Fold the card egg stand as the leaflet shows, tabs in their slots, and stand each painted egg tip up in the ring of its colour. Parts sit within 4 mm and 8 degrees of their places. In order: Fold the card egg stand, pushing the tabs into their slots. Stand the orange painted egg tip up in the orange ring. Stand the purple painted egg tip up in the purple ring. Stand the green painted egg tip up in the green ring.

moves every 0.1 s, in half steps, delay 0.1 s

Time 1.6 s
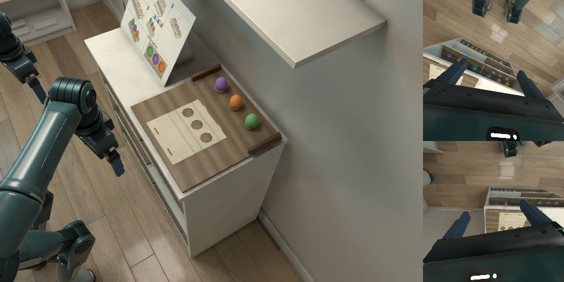C557 R442670346500600500428500569110e425615273 L381680407500600501428499569110e325637456

hold
B501499499
B504495497
B507490494
B511485491
B514481489
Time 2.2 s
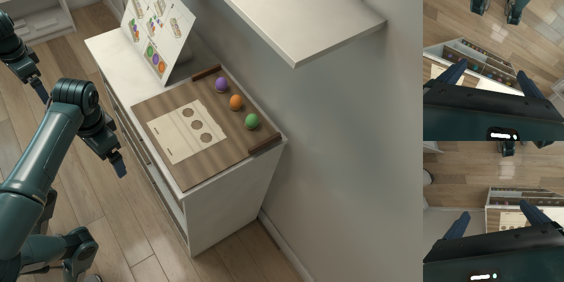C557 R444670345500600499429500570110e427615272 L384680407500600501428499570110e329637455

B517477486
B519473484
B522470482
B524467480
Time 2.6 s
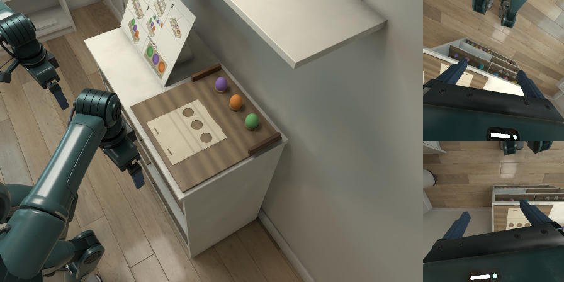C557 R456670338500600499432500573110e436615266 L398680402500600501431499573110e345637453

B525465479
B526464478
B527463477
B527462477
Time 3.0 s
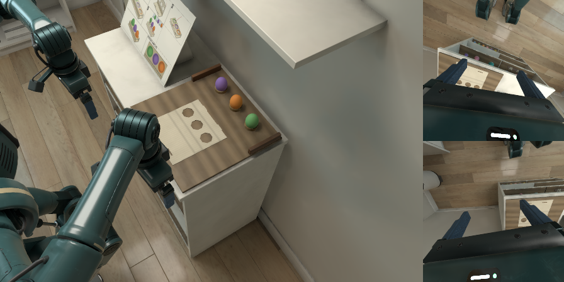C557 R474670327500600500436500577110e449615256 L420680394500600501436499577110e371637449

B527462478
B526464478
B525466479
B523468481
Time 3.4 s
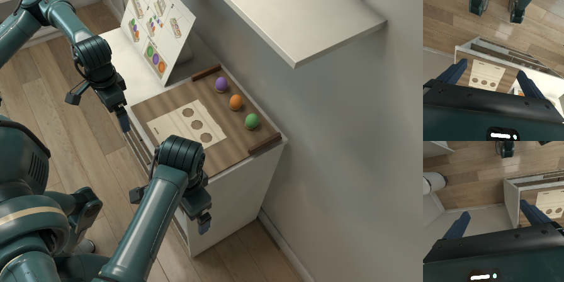C557 R493670313500600500442500581110e463615244 L444681384500600501441499581110e398637442

B521470482
B519474484
B516478486
B513482489
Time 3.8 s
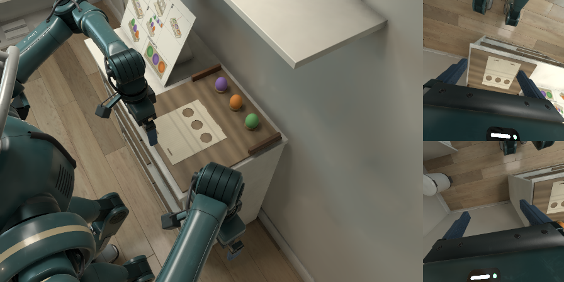C557 R507670301499600500446500584110e474615234 L462681375500600501446499584110e419637435

B510487492
B507491495
hold
hold
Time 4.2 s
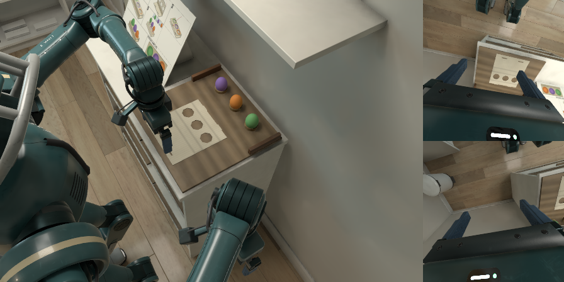C557 R514670295499600500449500586110e478615229 L470681370500600501448499585110e429637432

hold
hold
hold
hold
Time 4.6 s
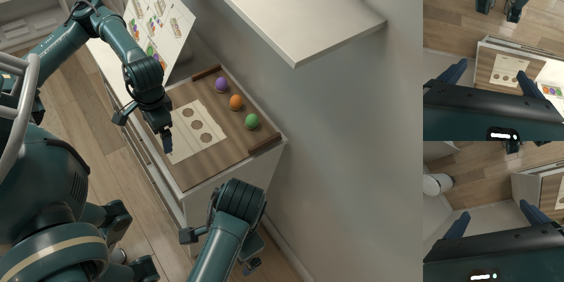C557 R513670296500600500449500586110e478615229 L470680370500600501448499585110e429637431

hold
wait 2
R502500498502502500500
R505502493504504499500
R508502489506508499500
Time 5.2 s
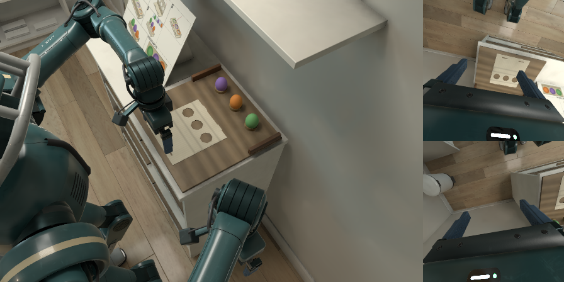C557 R514670295500600500449500586110e478615229 L470681370500600501448499585110e429637431

R510504484508510501500
R511506482512512500500e492530473
R513510482514514500500e489536469
R513512482516516502500e491542469
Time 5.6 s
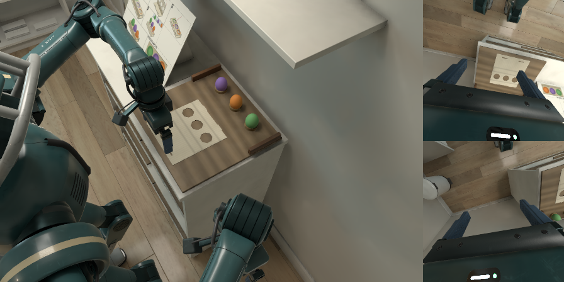C557 R516671292500600507455494589110e477620224 L470681370500600501448499585110e429637431

R514516486519516503500
R515520490521514503500
R516526496521514503500e502570473
R513530504523514507500e505572481
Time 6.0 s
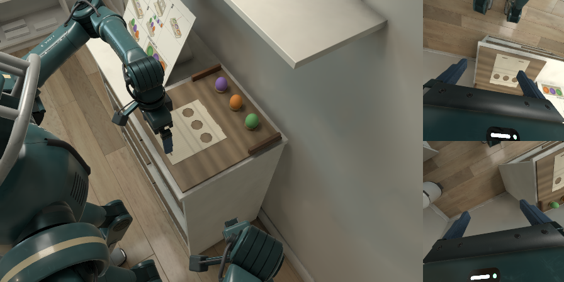C557 R519674289500598521466480592110e476632217 L470680370500600501448499585110e429637431

R511532517526512508500e510582486
R511534533526510510500e520586497
R506536552526510512500e523586507
R500538569529508518500e533590519
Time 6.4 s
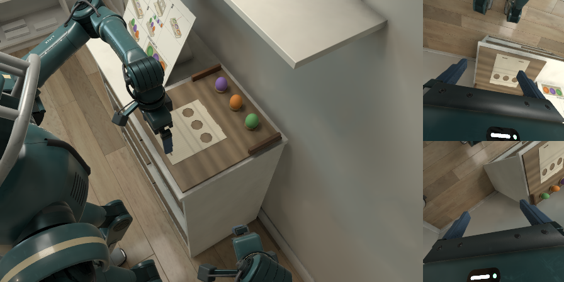C557 R521681293497592539476461589110e479650214 L470681370500600501448499585110e429637431

R493534586530508522500e539578533
R487528599528508526500e540562538
R477526605525510533500e538548541
R469522606522510539500e539538545
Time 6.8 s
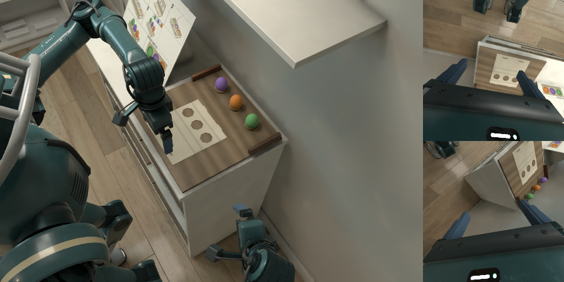C557 R520689311486580558490441580110e487667220 L470681370500600501448499585110e429637431

R465520604518512542500e537528545
R463518603515512544500e535522547
R458516599511512545500e536516551
R456516596507512545500e534510550
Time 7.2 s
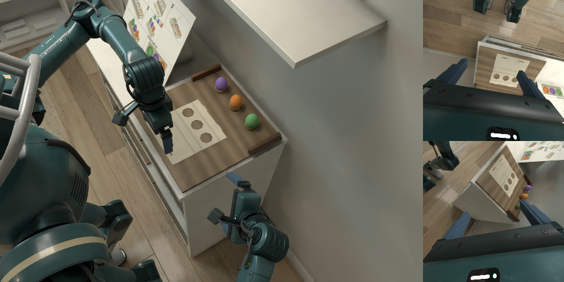C557 R513693334469565570516431571110e495674231 L470680370500600501448499585110e429637431

R453518592501512544500e534504552
R454518586496512541500e532498552
R455520580492512538500e530494552
R454524574489512536500e528488552
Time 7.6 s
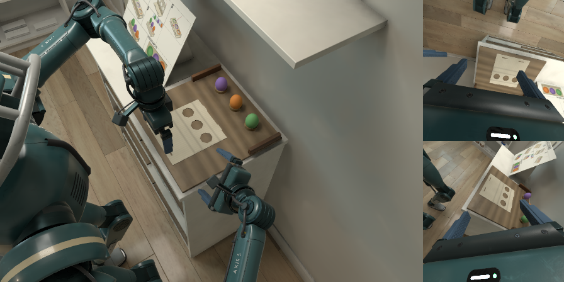C557 R503697354456552573543441568110e503675243 L470681370500600501448499585110e429637431

R457528565485512533500e526482551
R464532556482514529500e524476549
R469534547482514525500e521472547
R474538540479514523500e519468548
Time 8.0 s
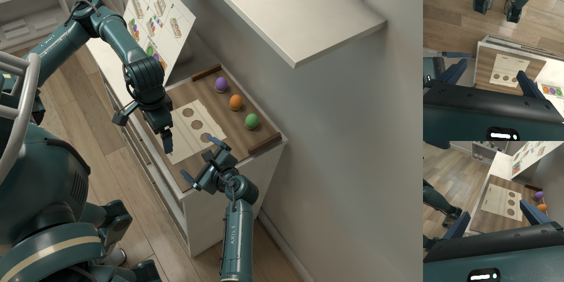C557 R493703369450548572561461569110e509671255 L470680370500600501448499585110e429637431

R479538534479516519500e515470546
R484538527480516513500e512468541
R491538520479516511500e510470541
R498536514481516509500e508472537
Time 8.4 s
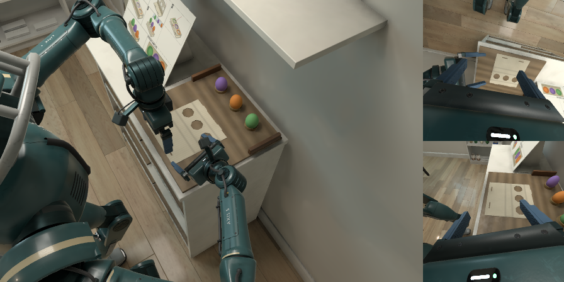C557 R488711376451552570573481566110e512665265 L470680370500600501448499585110e429637431

R502534512483514507500e506466529
R505530507484514504500e504468530
R509528505486512502500e504476524
R509524503488510500500e501478520
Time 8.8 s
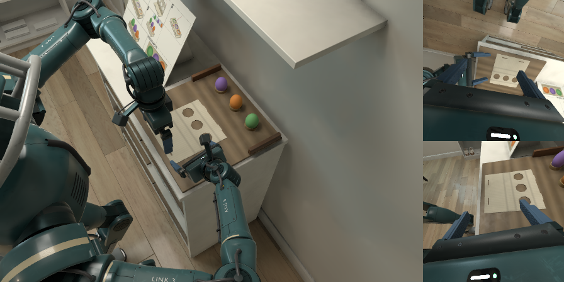C557 R488719379455558568581495559110e514658272 L470681370500600501448499585110e429637431

R508520501490510500500e501482518
R508514499492508501500e500486514
R508510499494506501500
R504506499
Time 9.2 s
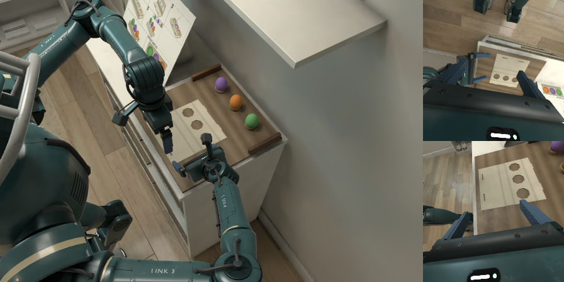C557 R490723379459563566585499553110e514654275 L470680370500600501448499585110e429637431

R502502500
hold
hold
R498502500500500500460 L508510515500490500460
R496504503500500500460 L519524532500476500460
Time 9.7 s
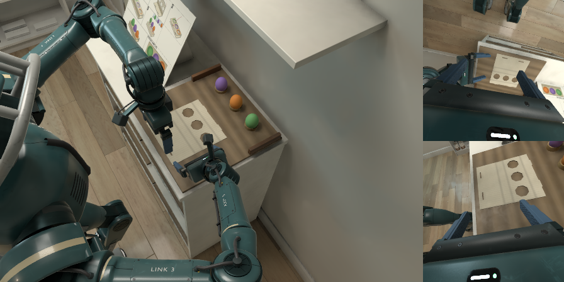C557 R491724379460564566586500552110e514654276 L470680370500600501448499585110e429637431

R497504505500500500460 L529536548500462502460
R499504504500500500460 L536544561500452502460
R499504504500500500460 L541550569500446502467
R497504505500500500461 L541552569500446502500
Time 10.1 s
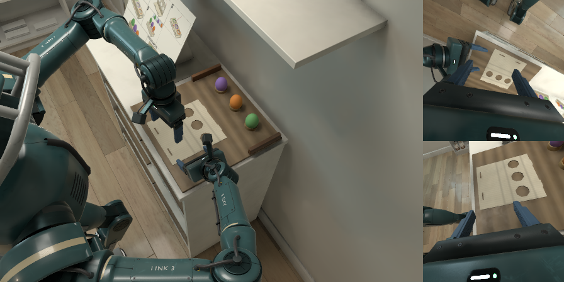C557 R490725380460564566586500552079e514654277 L476688380499600501428498569082e427641435

R497504505 L541552569500446502500
R499504504 L541552569500446500500
R499502504 L541552569500446500500
R498502502 L541550569500448502500
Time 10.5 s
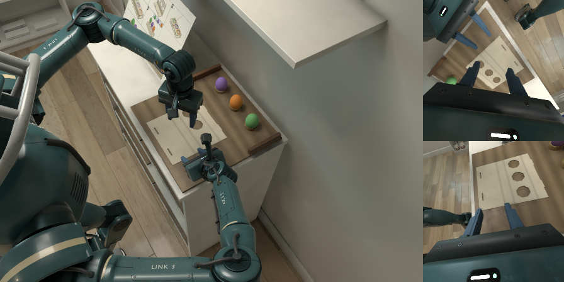C557 R490726381460564566586500552043e514655278 L485699395497600500406497534058e425647438

R498504502 L541550569500448502500
R498504502 L541552569500446502500
R497504505 L541552569500446500500
L540550567500448500500
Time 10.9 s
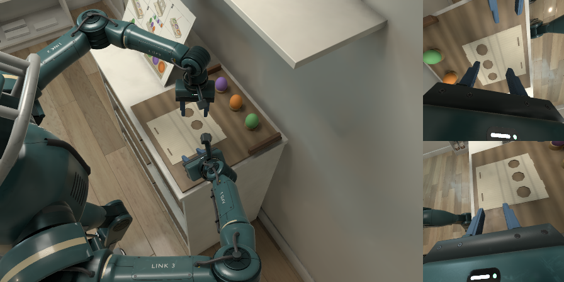C557 R489726381460564566586500552040e514655279 L494710410495600499400495494058e426653438

R498502502 L540550565502448502500
R498502502 L538546561502452502500
R498504502500502500500 L527534544500466500500
R498504502 L518520526500480498500
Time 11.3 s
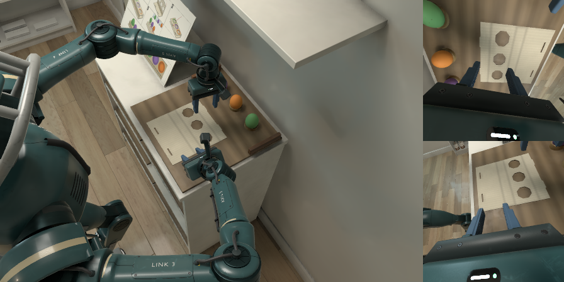C557 R489727382460564566586500552040e514655280 L502721425495600498410494457058e430659434

R497502505 L510512511500490500500
R497504507 L503508504
R499504504 L500506500
R498502502
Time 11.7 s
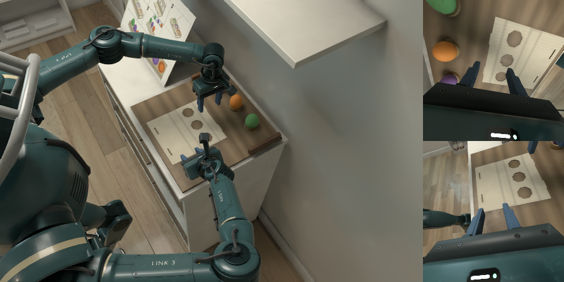C557 R488728383461564566586500551040e514656281 L504725428495600497415494448058e432661432

hold
L502500498
hold
hold
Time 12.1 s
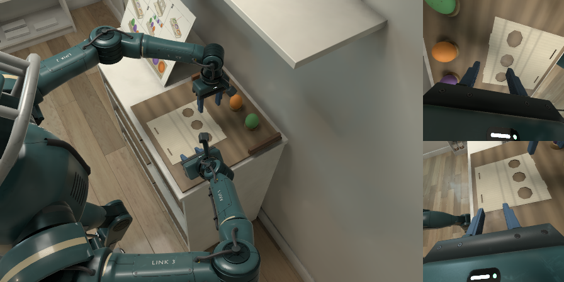C557 R488728383461564566586500551040e514656281 L504725428495600497414494448058e432661432

R490530512507500503500 L496538501
R478556526513500508500 L492574501
R473558534518500511500 L492578499
R477540538518500509500 L493556497
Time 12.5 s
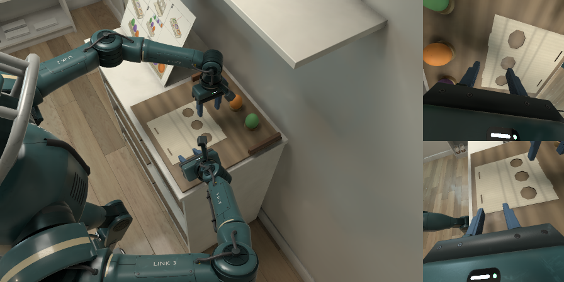C557 R485734386459560569586500551040e514665282 L503733428495600497414494449058e432665432

R485530524513500506500 L493538495
R494524511507500505500 L491526495
R498516502 L489514494
R498516498500500500500 L487504494
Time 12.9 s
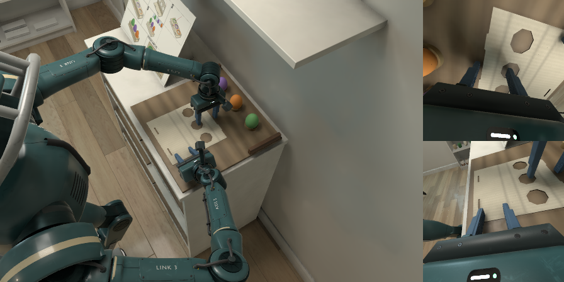C557 R482740391456550574586500551040e511680283 L502742427495600497414494449058e431670432

R500516498 L491496497
L498488498500500500500
L504490499
L506498501
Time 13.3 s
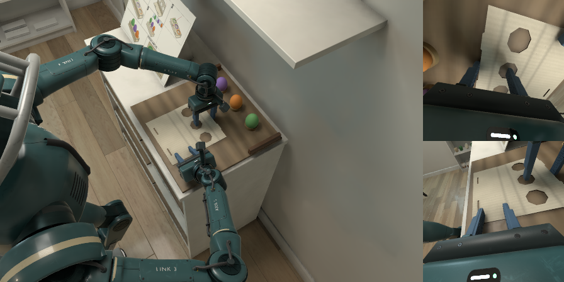C557 R482740392455548575586500551040e510682283 L500742427496600498414495448059e430669434

L505508503
L502512502
L498508498
L493500497
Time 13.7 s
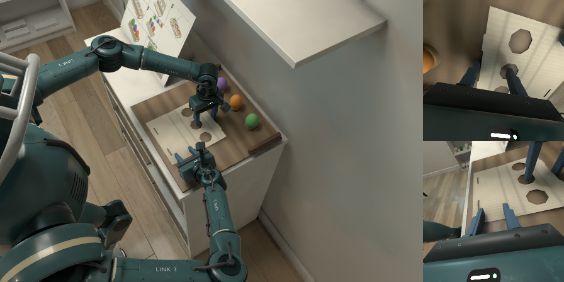C557 R482740392455548575586500551040e510682283 L501743427496600497414495449058e430670433

L494490499
L496480499
L495468497
L493458495
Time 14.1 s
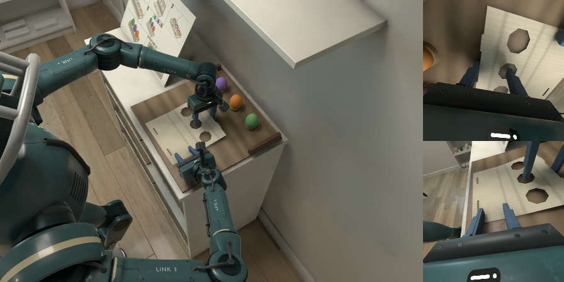C557 R482740392455548575586500551040e510682283 L500741427496600498414495449059e429668434

L489452492498502502500
L484448488497502505500e492466511
L478446485
L471446482497500505500
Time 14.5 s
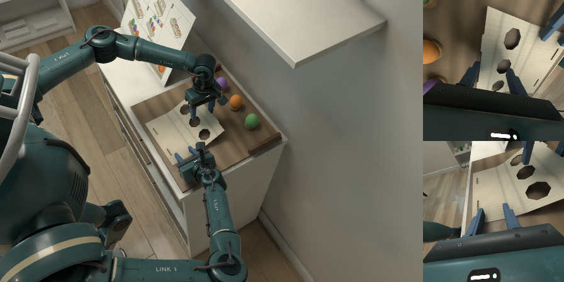C557 R482740392455548575586500551040e510682283 L497731425495600497414494449059e427663437

L466452479497500505500
L464458477497502505500
L462464475
L460470476
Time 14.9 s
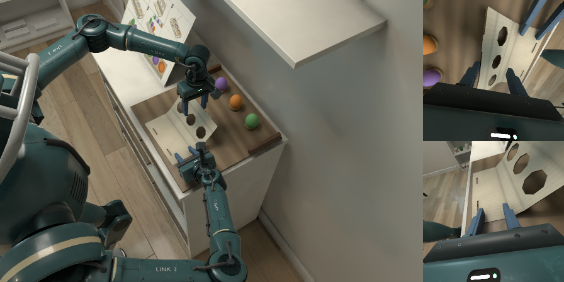C557 R482740392455548575586500551040e510682283 L491720421493600495414491449059e422657441

L462480477
L467490483500500502471
L483502494502496500500
L501514506503492495460
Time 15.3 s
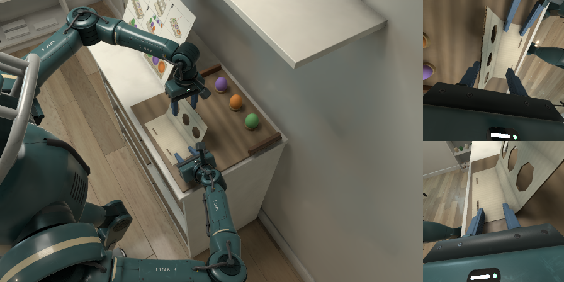C557 R482740392455548575586500551040e510682283 L483715416492600495414491449055e417654444

L512520510503494493460
L514518510503498493463
L514514510505500493500
L514510510505500493500
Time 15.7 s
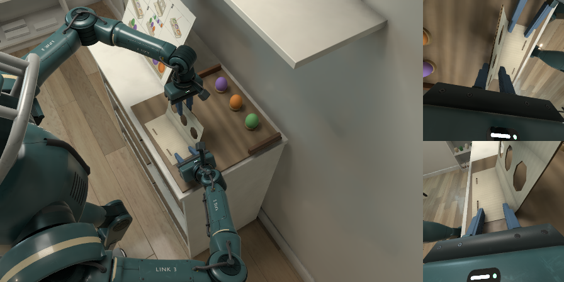C557 R482740392455548575586500551040e510682283 L484717418497600498416496446019e416655445

L509506507503500495500
L505504505503500495500
hold
hold
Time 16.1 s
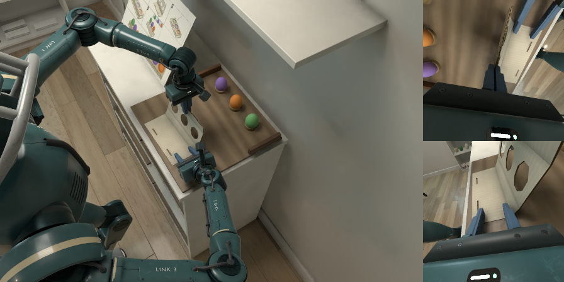C557 R482740392455548575586500551040e510682283 L486719419501600500416501446002e415656445

hold
L505502505513500482500
L507504509525500462500
L510506511531500453500
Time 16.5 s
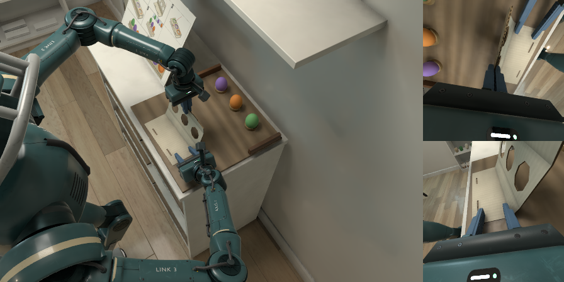C557 R482740392455548575586500551040e510682283 L486719419506600504416507446002e414655446

L512508514535500450500
L515512516535498450500
L517514516535498450500
L516514514532500455500
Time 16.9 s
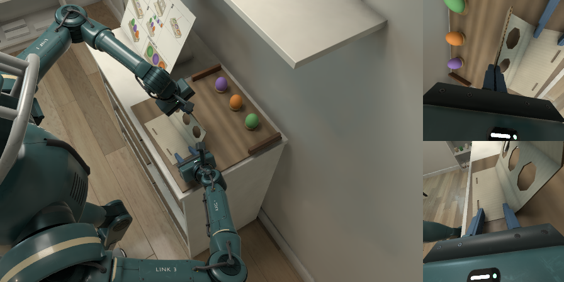C557 R482740392455548575586500551040e510682283 L488720421540588526427548452002e406657449

L514512510525500464500
L500500500510500486500
L487488492495500509500
L478482487482500529500e502462502
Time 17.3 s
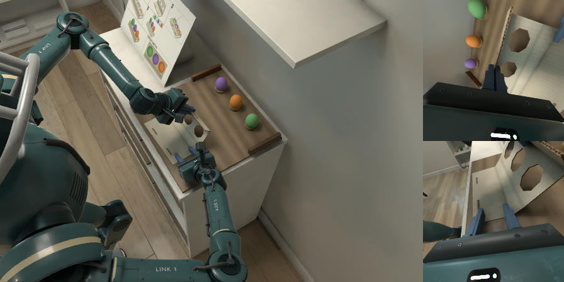C557 R482740392455549575586500551040e510682283 L490722422560570539442572462002e404663450

L473482484476502540500
L468488478474502540500
L466494475479502534513
L477500481487502520500
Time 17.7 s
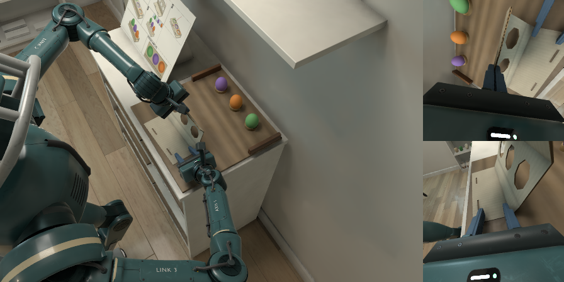C557 R482740392455548575586500551040e510682282 L484718418540588526426547451002e405655450

hold
hold
L495502497499502504500
L480500489491502518500
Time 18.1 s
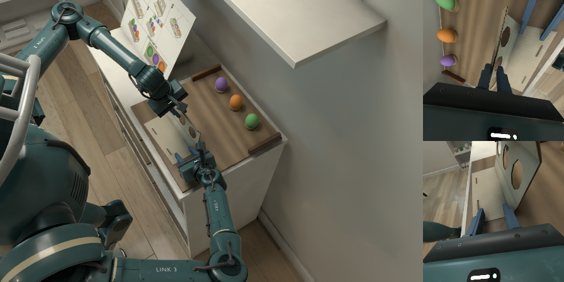C557 R482740392455548575586500551040e510682282 L481718416532593520423538449015e405654450

L464498477480500531507
L455502470477500536500
L453504469478500532510
L455508470482500527500
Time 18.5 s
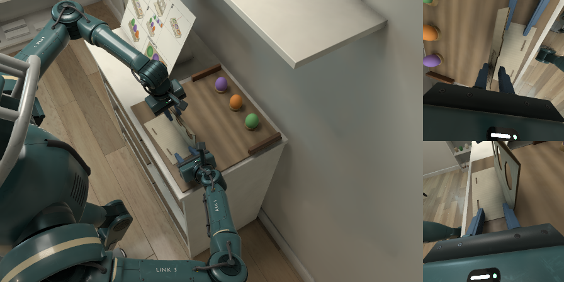C557 R482740392455548575586500551040e510682282 L475717412515598510417517446022e406654449

L462512475487500520500
L469516482
L476520487e492500503
L482522491
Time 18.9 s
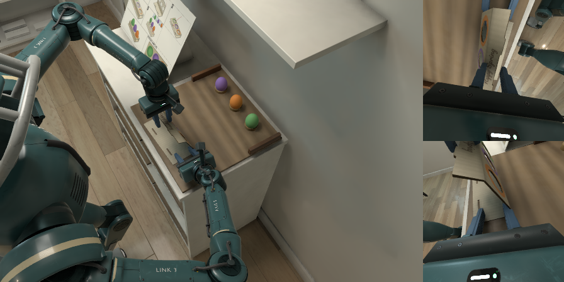C557 R482740392455548575586500551040e510682282 L467719406501600500416501446030e405655450

L487526494500500502500
L490530498
L494534501
L498536502
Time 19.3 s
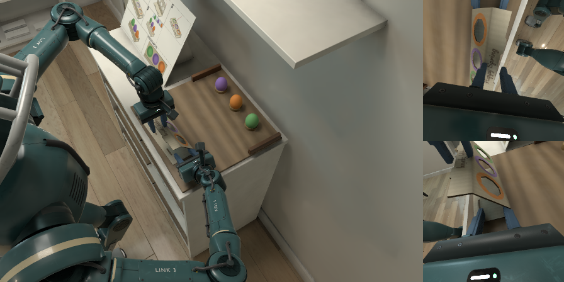C557 R481740392455548575586500551040e510682282 L463722404501600500416501446030e405655450

L501534504
R502506498 L503528504
R501498494 L500520502
R509496482497496496500 L496514499
